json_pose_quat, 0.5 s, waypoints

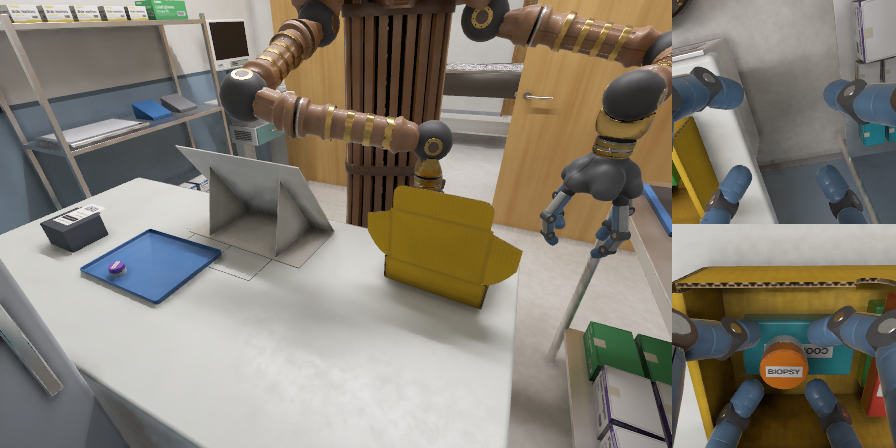R 565 58 49, 0 1 -100, 94 33 0, 58, tips 0 -38 179, 39 0 179, 0 39 179, -38 0 179. L 604 375 139, 0 0 -100, -21 98 0, 89, tips 0 54 179, 55 0 179, 0 -54 179, -55 0 179. Base. Camera 1256 -55 549, -85 -11 -52, -11 99 -4
{"right": {"position": [0.565, 0.058, 0.049], "rotation": [0.002, -0.577, -0.817, -0.002], "gripper": 0.058, "thumb": [0.000, -0.038, 0.179], "index": [0.039, 0.000, 0.179], "middle": [0.000, 0.039, 0.179], "ring": [-0.038, 0.000, 0.179]}, "left": {"position": [0.604, 0.375, 0.139], "rotation": [0.001, -0.106, 0.994, 0.000], "gripper": 0.089, "thumb": [0.000, 0.054, 0.179], "index": [0.055, 0.000, 0.179], "middle": [0.000, -0.054, 0.179], "ring": [-0.055, 0.000, 0.179]}, "base": [0.000, 0.000, 0.000]}

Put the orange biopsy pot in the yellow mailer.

{"right": {"position": [0.558, 0.061, 0.074], "gripper": 0.057, "ring": [-0.040, 0.000, 0.179]}, "left": {"rotation": [0.001, -0.106, 0.994, 0.001]}}
